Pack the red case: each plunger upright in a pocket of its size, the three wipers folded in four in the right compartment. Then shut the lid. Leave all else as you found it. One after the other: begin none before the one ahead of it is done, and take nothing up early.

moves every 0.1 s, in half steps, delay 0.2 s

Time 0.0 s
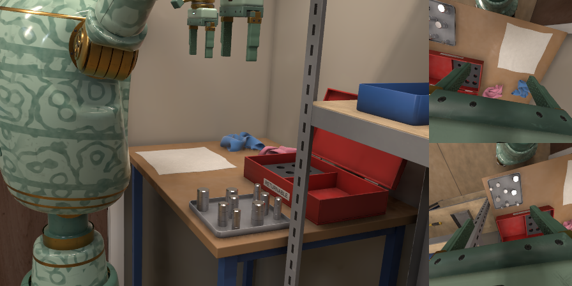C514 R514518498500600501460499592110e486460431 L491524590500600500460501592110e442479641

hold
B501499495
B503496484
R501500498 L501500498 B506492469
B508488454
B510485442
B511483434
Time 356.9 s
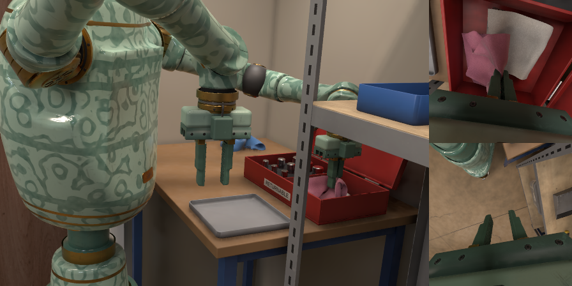C514 R503568440500600500596500527032e467483384 L581597527500600499592501540003e531539579

L524522510
L522522509
L517516507
L512512507
hold
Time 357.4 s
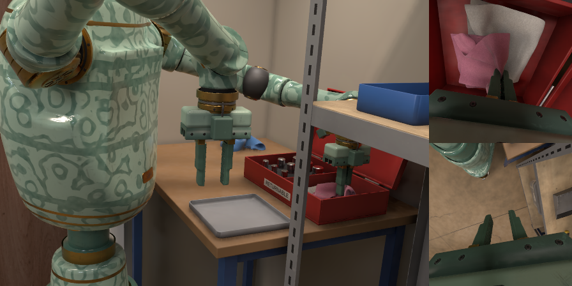C514 R503568440500600500596500527032e467483384 L588603530499600499592501540003e532540575

hold
hold
hold
L500500500
L504500502500500500517
L509500504
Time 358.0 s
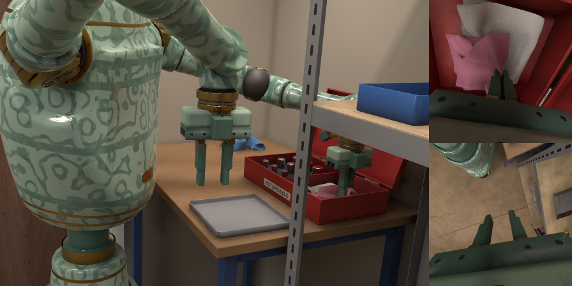C514 R503568440500600500596500527032e467483384 L590604531500600499592500540003e532541574

L513498505500500500523
L513498505
L509496504
L506492502
L509484504
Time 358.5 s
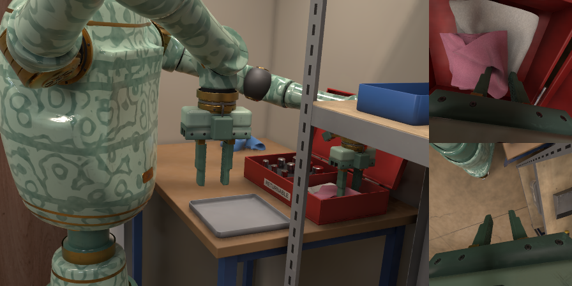C514 R503568440500600500596500527032e467483384 L592604532500600499592501540034e532540571

L513476505
L517470507
L516462509
L510458507
L506456502
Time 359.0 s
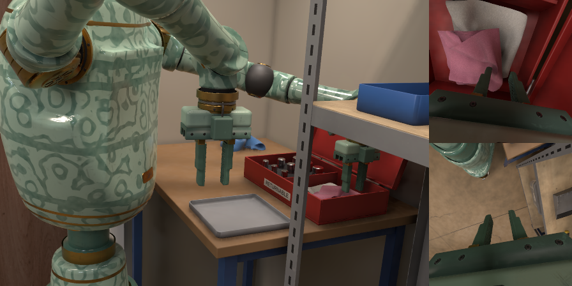C514 R503568440500600500596500527032e467483384 L595599533500600499592500540034e533537570

L494456498
L480460491
L475472492
hold
hold
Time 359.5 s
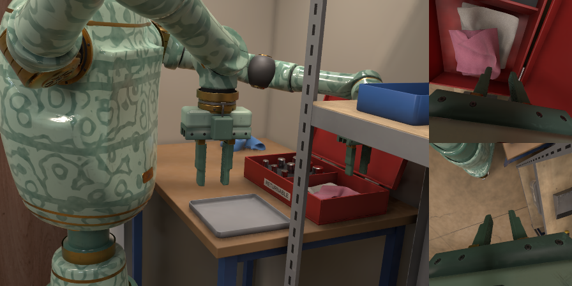C514 R503568440500600500596500527032e467483384 L595588533500600499592500540034e534531573

hold
hold
L498498499
hold
L499496497
hold
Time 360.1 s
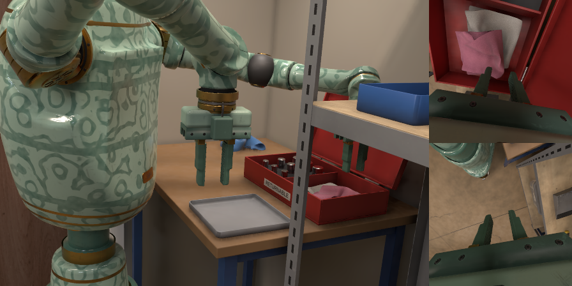C514 R503568440500600500596500527032e467483384 L593587533500600499592501540034e534531574

hold
L500500500
hold
L498500499500502500494
L496498500500508500500
L492500499500516500500
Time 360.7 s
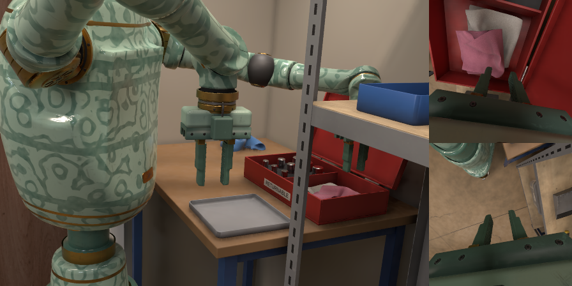C514 R503568440500600500596500527032e467483384 L594587532500600499592501540034e534531574

L488500497500526500500
L484500496500532500500
L484500496500536500500
L483500495500536500500
L483500495500536500500
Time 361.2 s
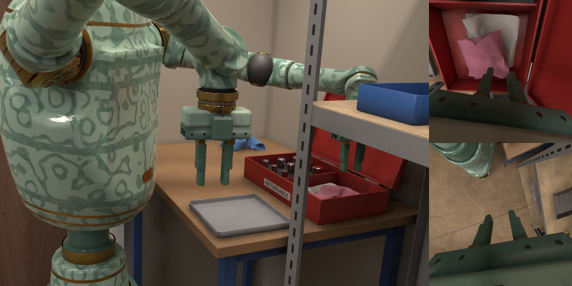C514 R503568440500600500596500527032e467483384 L591587531500600499598500519028e534531576

L484500496500536500500
L484502496500538500500
L483500495500536500500
L483500495500536500500
L484502496500536500500
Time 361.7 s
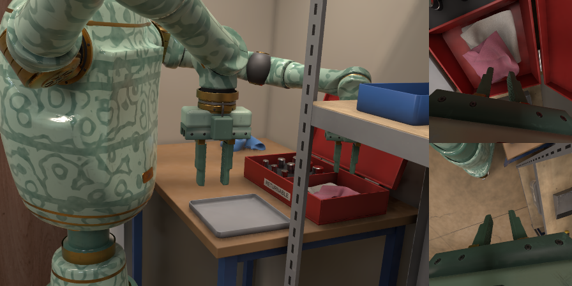C514 R503568440500600500596500527032e467483384 L587587530500600500599500484028e534530579

L484504496502536501500
L486506496503536503500
L488506497503536503500
L488508497503536503500
L487510499503536503500
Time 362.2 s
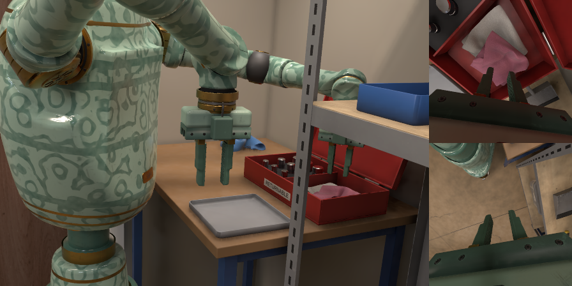C514 R503568440500600500596500527032e467483384 L583589529499600501587502452028e533529580

L487508499503536503500
L488508497503536503500
L488508497505536504500
L488510497505536504500
L490510498503536503500
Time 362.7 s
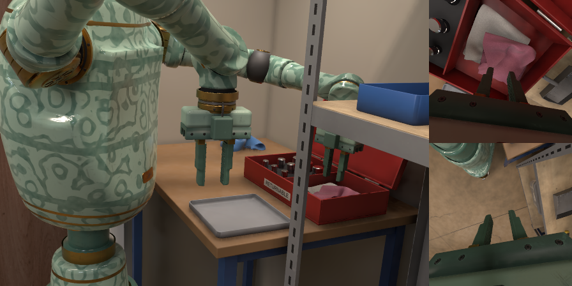C514 R503568440500600500596500527032e467483384 L580591528497600505566506425028e534529579

L489512500503534503500
L491516501503528503500
L494526500501516503500
L496536498
L498534499
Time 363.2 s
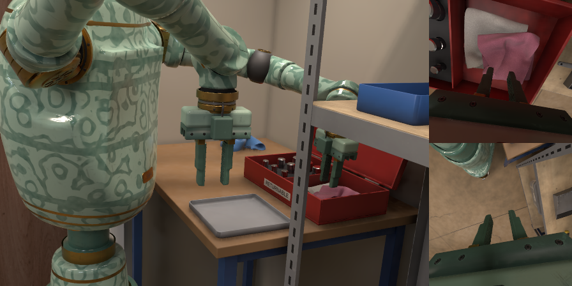C514 R503568440500600500596500527032e467483384 L577595528496599510540510409028e534528578

L499524502
L499512502
hold
hold
hold
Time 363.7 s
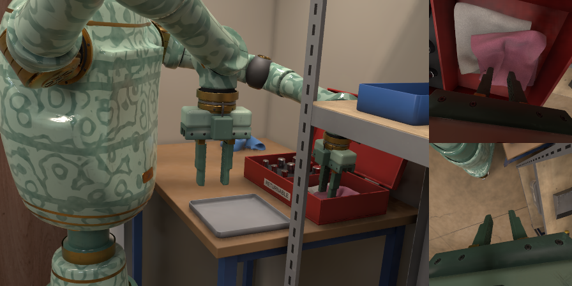C514 R503568440500600500596500527032e467483384 L577602528496599509539510409028e534532576

hold
hold
L499500502
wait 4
L500502500
hold
L498502499
L497502501
L497504501
